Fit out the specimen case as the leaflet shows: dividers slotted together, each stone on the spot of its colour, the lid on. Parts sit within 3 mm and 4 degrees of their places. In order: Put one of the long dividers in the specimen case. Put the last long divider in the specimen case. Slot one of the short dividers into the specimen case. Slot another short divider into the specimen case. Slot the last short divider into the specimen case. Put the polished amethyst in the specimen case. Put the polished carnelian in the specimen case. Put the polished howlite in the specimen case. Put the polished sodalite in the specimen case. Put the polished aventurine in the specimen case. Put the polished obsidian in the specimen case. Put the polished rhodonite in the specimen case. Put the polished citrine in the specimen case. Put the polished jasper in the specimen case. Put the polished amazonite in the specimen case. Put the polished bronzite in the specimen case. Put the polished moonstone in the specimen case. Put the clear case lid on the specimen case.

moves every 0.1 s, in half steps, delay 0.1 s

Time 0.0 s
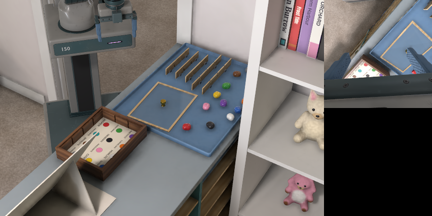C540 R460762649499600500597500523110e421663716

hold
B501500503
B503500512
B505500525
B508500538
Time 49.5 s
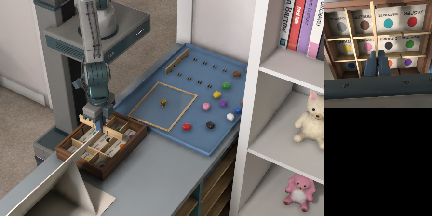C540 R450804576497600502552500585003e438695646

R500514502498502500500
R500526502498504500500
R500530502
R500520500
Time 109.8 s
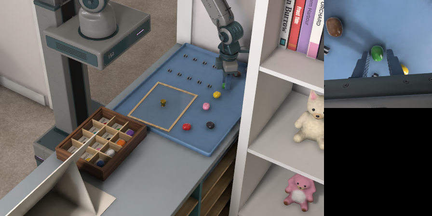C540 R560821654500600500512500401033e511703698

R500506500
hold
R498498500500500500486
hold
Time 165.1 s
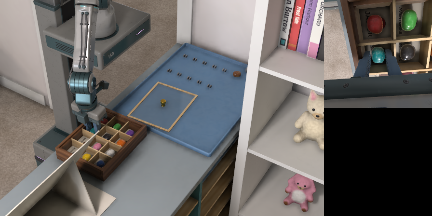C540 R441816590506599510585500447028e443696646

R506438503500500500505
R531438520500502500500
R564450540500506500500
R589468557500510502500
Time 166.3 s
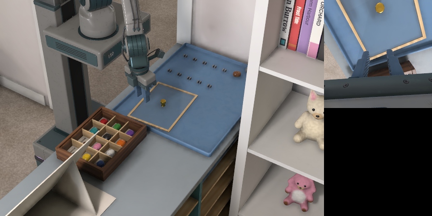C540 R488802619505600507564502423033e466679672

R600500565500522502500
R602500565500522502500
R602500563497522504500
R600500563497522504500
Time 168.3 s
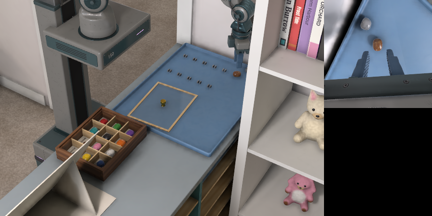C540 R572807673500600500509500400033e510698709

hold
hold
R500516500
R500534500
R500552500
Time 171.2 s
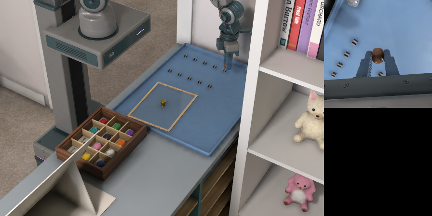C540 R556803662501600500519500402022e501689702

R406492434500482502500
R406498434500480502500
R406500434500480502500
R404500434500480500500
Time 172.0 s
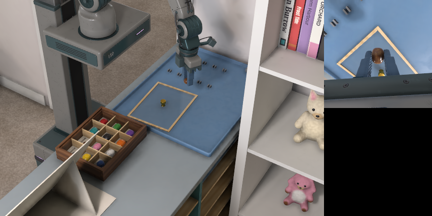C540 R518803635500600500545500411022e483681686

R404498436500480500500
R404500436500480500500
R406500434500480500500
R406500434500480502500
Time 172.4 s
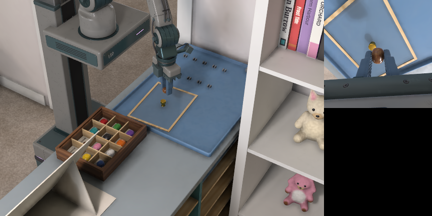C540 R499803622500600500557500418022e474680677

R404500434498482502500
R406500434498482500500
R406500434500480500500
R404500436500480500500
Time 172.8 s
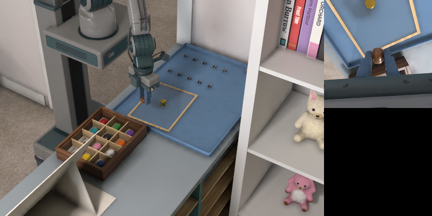C540 R480803609500600500568500426022e465681669

R404500434500480502500e447512458
R404500436500482502500
R406500434500482500500
R406500434498480500500
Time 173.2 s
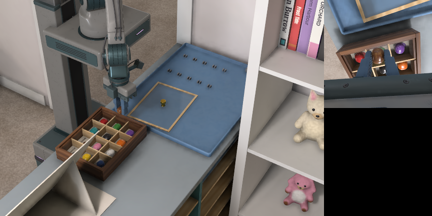C540 R458803594500600500578500438022e454684660

R406502436498482500500
R408506437500484500500
R413510442500488500500
R426512448
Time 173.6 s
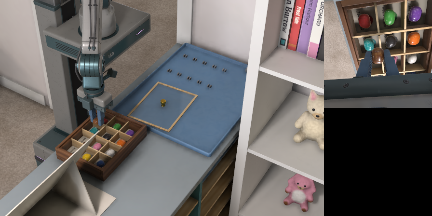C540 R442804583500600500584500446022e444690651

R449514466498496502500
R471516481
R487510492
hold
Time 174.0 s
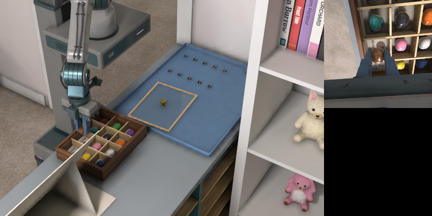C540 R434807578500600500585500447022e441694647

hold
hold
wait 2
R500510500
R500522500
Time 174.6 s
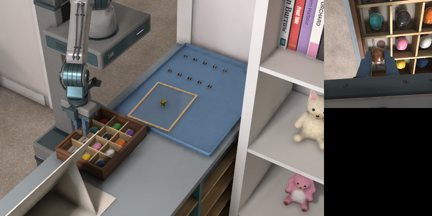C540 R434808578500600499585500447022e441694647

R500534500502500498500
R500538500
R500540500500500500500
R502536500
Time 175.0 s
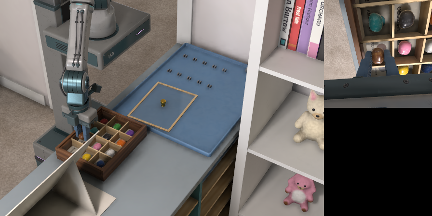C540 R434814577500600500585500447022e441698644

R502526500
R500516500
R500508500
hold
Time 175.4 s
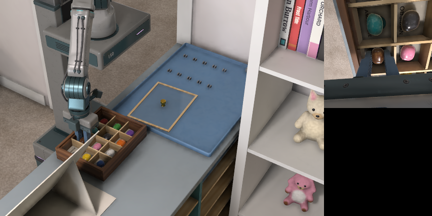C540 R434818577500600500585500447022e441700642

R500502500
hold
R500502500500500500510
R500502500500500500505
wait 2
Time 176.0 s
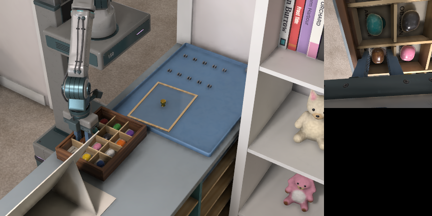C540 R434818577499600500585501447027e441701642

hold
hold
R500490500
R500474500
R500452500
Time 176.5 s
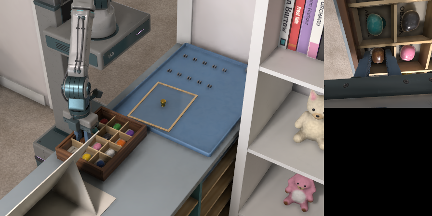C540 R434815577500600500585500447027e441699643

R505438505500500500507
R531438522500494500500
R560450539500486500500
R578468551500474500500
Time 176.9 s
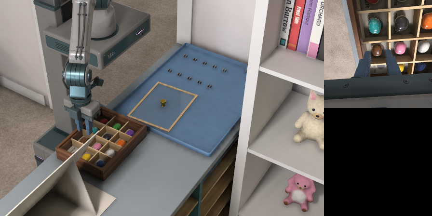C540 R442804583500600500588500453034e444691650

R578482553502464500500
R569492547502460498500
R562496542500460498500
R558498539500460500500
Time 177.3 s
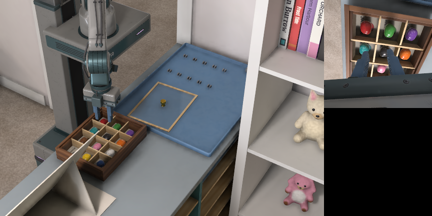C540 R455802592500600500598500479034e448685657

R558498539502460500500
R558500539502460500500
R558500539500460498500
R558500541500460498500
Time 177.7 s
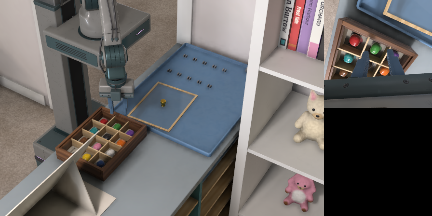C540 R466802599500600501600500504034e451683660

R558498539500460498500
R558500539500460500500
R558500539500460500500
R558500539502460500500
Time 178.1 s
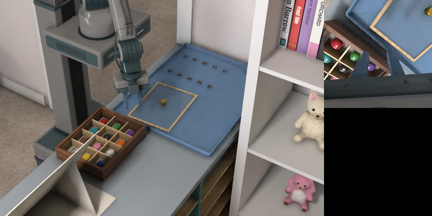C540 R479802608500600501594499535034e454681664

R556500539502460498500e507496507
R558500539500460498500e507496507
R558500539500460498500
R558500539500460498500
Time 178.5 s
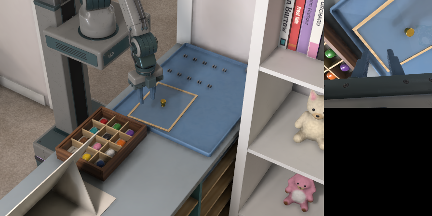C540 R489802615501600502582498557034e456680665

R558500539500460498500
R556500539500460498500
R558500539500460500500
R558500539500460500500
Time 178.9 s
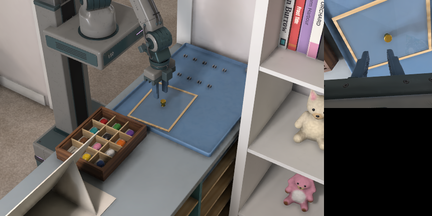C540 R501802623501600502562498578034e460680667

R558500539500460498500
R558500541500460498500
R556500539500460498500
R558498539500460498500
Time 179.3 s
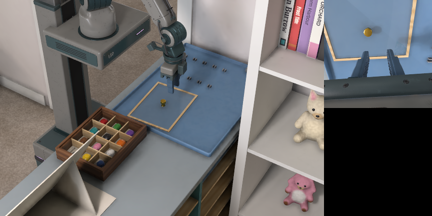C540 R513802631501600503538497593034e464681668

R558498539500460498500
R558500539500460498500
R558500539500460498500
R556500539500462498500
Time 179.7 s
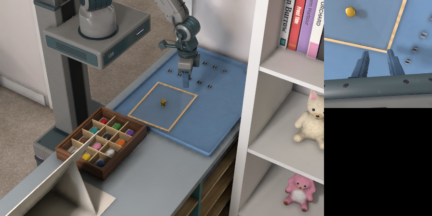C540 R526802640501600504507496600034e468683668

R558500539498460498500
R558500541500460498500
R558500541500460498500
R556500539500460498500
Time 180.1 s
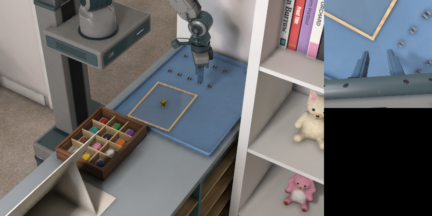C540 R536802647501600504482496598034e474685668

R556500539498460498500
R556500539500460498500
R558498539501460496500
R558500539500460498500
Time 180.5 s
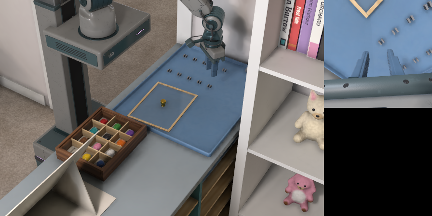C540 R549802656502600505452497588034e480689668

R558500539498460498500
R558500539498462498500e529526495
R556500539501462496500e527526495
R556500539501460496500e531528497
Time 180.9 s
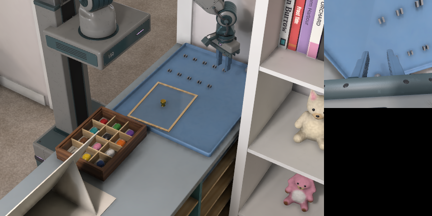C540 R561802663502600505429498571034e486694668

R560502541501460496500
R563504544498460498500
R569506547498462498500
R574510550498468498500
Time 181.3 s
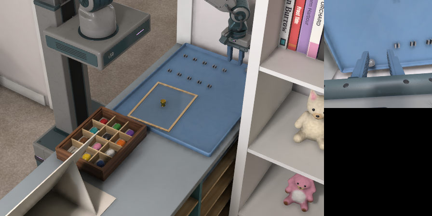C540 R574803673502600505413500549034e495701669

R574516550500478498500
R554522536500488498500
R531522520
R511512506
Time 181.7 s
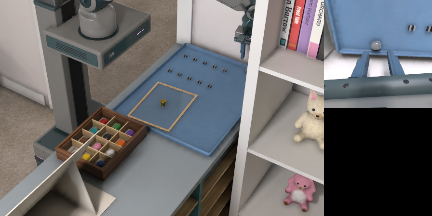C540 R584807679502600505409500542034e504709672

R504504503
R500500500500500500500
hold
hold
R500516500
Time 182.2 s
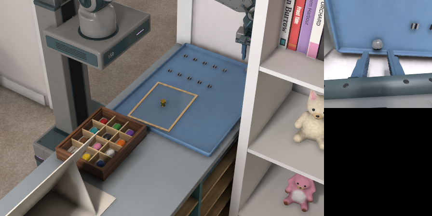C540 R584807679502600505409500542034e504709673

R502534500
R502552500500498500500
R502556500
R500550500
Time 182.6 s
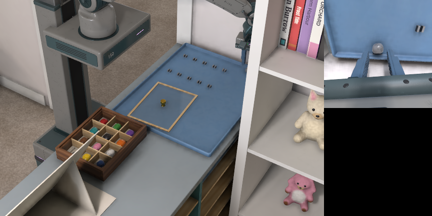C540 R585816679502600505409500541034e507714672

R500536500
R500518500
hold
hold
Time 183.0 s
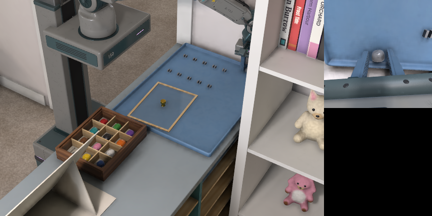C540 R585821679502600505409500541034e508717672

R500500500500500500487
hold
hold
R498500500500500500495
hold
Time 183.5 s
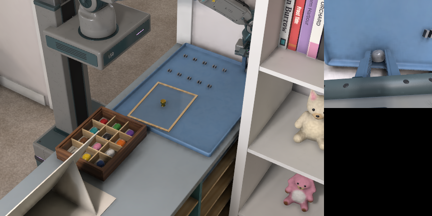C540 R585821679502600505409500541024e508717672

hold
hold
R500494500500500500507
R500488500
R500478500
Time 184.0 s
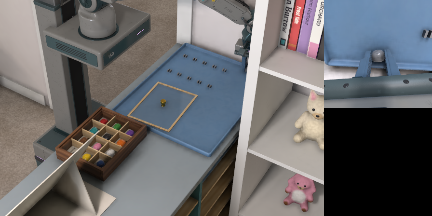C540 R584820679503600505409500541024e508716672

R498468498
R484446487
R464428475
R439430456
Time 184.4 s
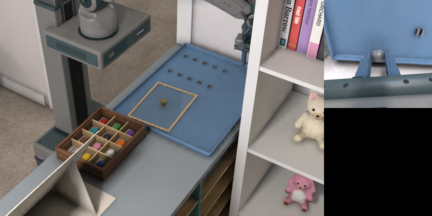C540 R581810677503600505409500541024e503709671

R421450443500502500500e427444467
R408474435
R406486432502502500500
R404492432502504502500
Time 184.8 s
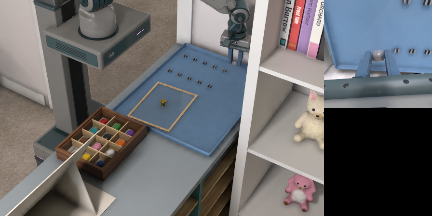C540 R564803665503600505409501542024e487698664

R406496432
R404498432
R404500432500502500500
R404500432
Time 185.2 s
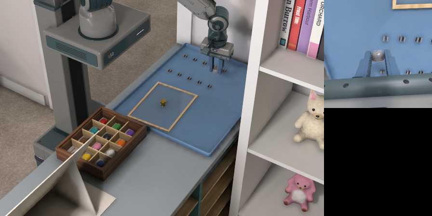C540 R545802651503600506410500544024e473692660

R407500430500504500500
R404500432
R404500432
R404500432498502500500
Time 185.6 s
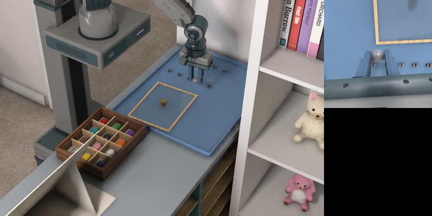C540 R525802637503600506411500545024e459689656

R405500430498504502500
R405500430500504502500
R406500432e434502484
R404500432500502500500
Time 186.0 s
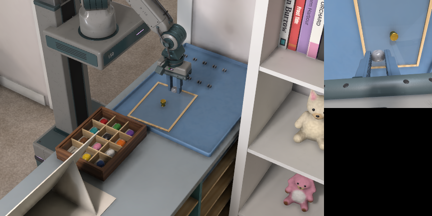C540 R504803621503600506412500547024e446688654

R404500432
R404500432500504500500
R406500432
R405500430
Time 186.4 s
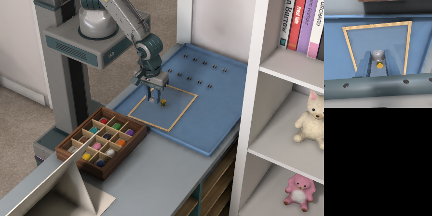C540 R487802609503600506413500549024e434689652

R404500432500502502500
R404502432498504502500
R404500432
R404500432500502500500
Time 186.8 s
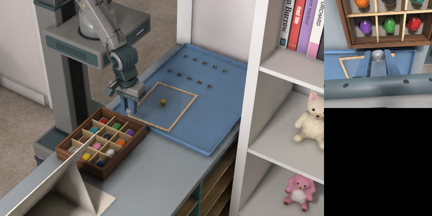C540 R465803593503600505414500550024e424692649

R404500432500502500500
R406500432500504500500
R406500432
R404504432500502500500e455542482
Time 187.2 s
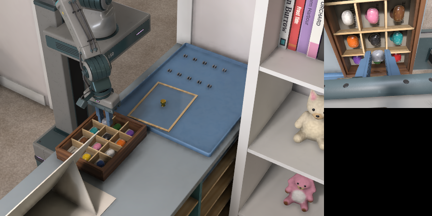C540 R446803579503600506415500552024e415699646

R404506432e457546480
R414510438498502500500e465546480
R426512448e475542481
R448516464e482534485
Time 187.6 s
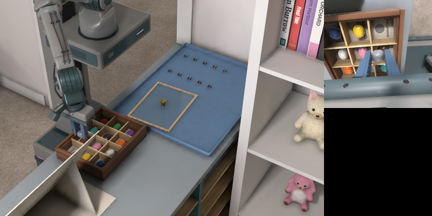C540 R429805568504600505415500553024e407708642

R467516478
R488512490500500502500
hold
hold
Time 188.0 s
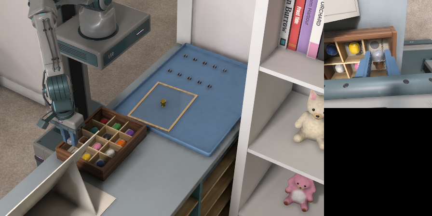C540 R426807565503600505415500553024e406712640

hold
hold
R502510502
R503522505
R501534504
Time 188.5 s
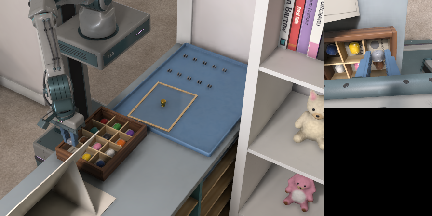C540 R427809566503600505415500553024e406712640

R502538500
R500538500
R500536500
R498526500
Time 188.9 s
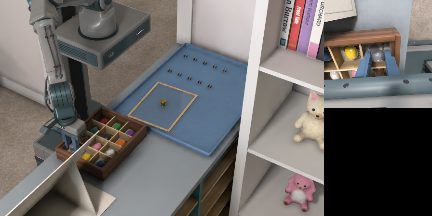C540 R427817566503600505415500553024e406716638

R500516500
hold
R500502500
hold
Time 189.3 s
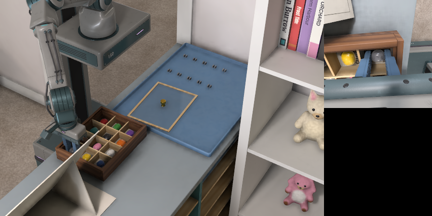C540 R427818566503600505415499553024e406717637

hold
R500502500500500498510
R500502500500500498504
hold
hold
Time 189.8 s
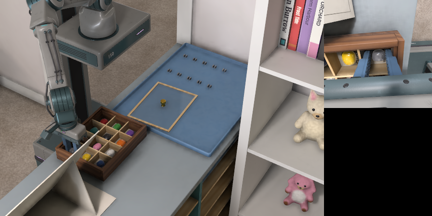C540 R427818566503600505415500553028e406717637

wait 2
R500490502
R500476502
R500452500
R503438505500502500506
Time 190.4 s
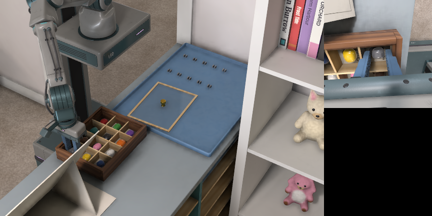C540 R427814566503600505415500553028e406714639

R528436523500506502500
R558448549500512502500
R583466568500518502500
R590482575500526502500
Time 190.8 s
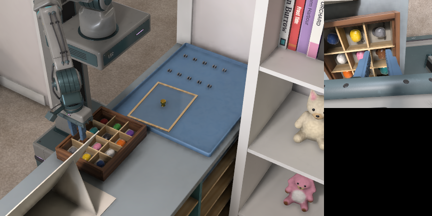C540 R439803576502600504421499561034e410702645

R594492578500530500500e543446530
R596496578500530500500e546454527
R594498578500528502500e552458526
R594500578500528502500
